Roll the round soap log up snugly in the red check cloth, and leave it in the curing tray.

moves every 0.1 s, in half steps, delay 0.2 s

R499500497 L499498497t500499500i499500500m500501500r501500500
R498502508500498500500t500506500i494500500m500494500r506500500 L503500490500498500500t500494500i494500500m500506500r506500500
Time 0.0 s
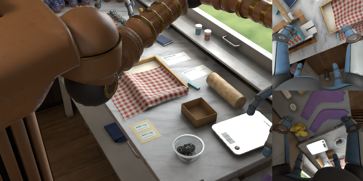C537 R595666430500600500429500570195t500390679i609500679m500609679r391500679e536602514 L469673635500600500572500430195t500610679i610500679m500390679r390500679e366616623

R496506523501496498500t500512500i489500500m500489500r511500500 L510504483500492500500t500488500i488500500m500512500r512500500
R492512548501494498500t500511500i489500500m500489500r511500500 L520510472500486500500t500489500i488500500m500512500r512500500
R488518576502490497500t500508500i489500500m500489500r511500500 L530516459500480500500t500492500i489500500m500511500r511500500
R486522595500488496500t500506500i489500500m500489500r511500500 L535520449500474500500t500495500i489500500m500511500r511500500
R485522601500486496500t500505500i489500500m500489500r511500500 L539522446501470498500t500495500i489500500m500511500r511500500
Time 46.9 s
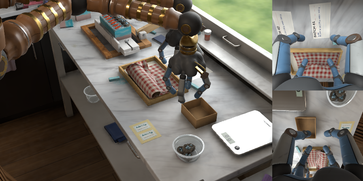C537 R539705522499600500406499533068t500456679i544500679m500543679r456500679e439623554 L540719595500600501595500467120t500570679i570500679m500430679r430500679e438635616

L439458473
L429468467e469500543
L424478464
L419486464
L419490464
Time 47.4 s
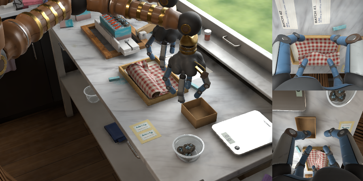C537 R538705523499600500406499533068t500456679i544500679m500543679r456500679e439623554 L525709589501600500595499467120t500570679i570500679m500430679r430500679e430631630

L427490466
L446492474
L464494482
L483496490
hold
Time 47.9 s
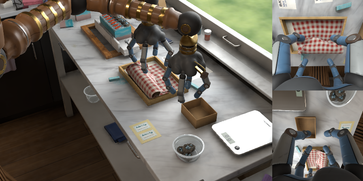C537 R538705523499600500406499533068t500456679i544500679m500543679r456500679e440623554 L507707581501600500595499467120t500570679i570500679m500430679r430500679e421630640

hold
hold
hold
hold
L498498495
hold
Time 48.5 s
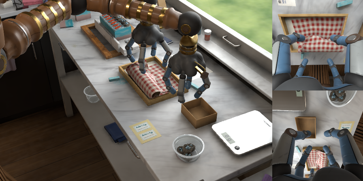C537 R538705523499600500406500533068t500456679i544500679m500543679r456500679e440623554 L505707581500600500595500468120t500570679i570500679m500430679r430500679e420630641

hold
hold
L494512494499500506500t500498500i497500500m500504500r504500499
L489526487495500513500t500494500i492500500m500509500r509500499
L485536482492500518500t500499500i499500500m500501500r501500500
L481542480491500520500t500498500i499500500m500501500r500500501
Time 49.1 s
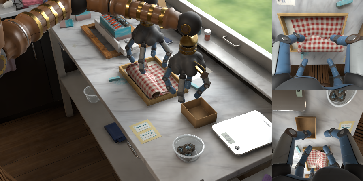C537 R538705523500600500406500533068t500456679i544500679m500543679r456500679e440623554 L505708580498600499595502467119t500570679i569500679m500431679r431500679e421631640

L485544485492500518500r498500500
L490542492495500513500
L496538495496500507500
L497534496497500505500t500497500i497500500m500503500r503500500
L499526497498500503500i496500500m500504500r504500500
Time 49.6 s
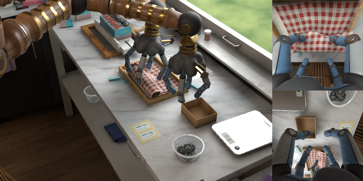C537 R539705523499600500406500533068t500456679i544500679m500543679r456500679e439623554 L501720576481598492593515467112t500566679i566500679m500434679r434500679e424639635

L499516497t500489498i483500497m500517497r517500497
L498512499t500499500i499500500m500501500r501500500
L497510498t500490499i487500498m500513498r512500498
L499508497t500485497i480500496m500520496r519500496
L504504500t500488498i485500497m500515497r515500497
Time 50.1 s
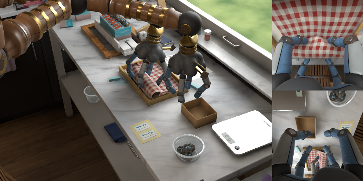C537 R538705523499600500406500533068t500456679i544500679m500543679r456500679e439623554 L501727576478597490593517467094t500559678i556500677m500444677r444500677e425643633

L510498503501500498500t500493499i491498499m502510499r510502499
L513492505503500495500t500499501i501497501m504501501r501504501
L515486506504500493500t500501501i504497502m504498501r498504501
L517482507502500492500m504499501r499504501
L520482509503500490500m503500500
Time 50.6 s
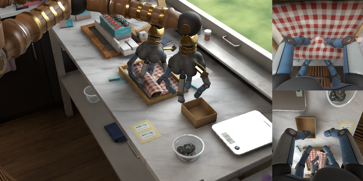C537 R538705523499600500406500533068t500456679i544500679m500543679r456500679e440623554 L503727577480597491593516467086t500554678i551503677m496447678r447496678e426642632

L522480510506500490500t500499500i500499500
L525478509507500488500r501501500
L526480510505500487500
L526484510504500489500
L527484513506500490500t500503500i502500500m500497500r498500500
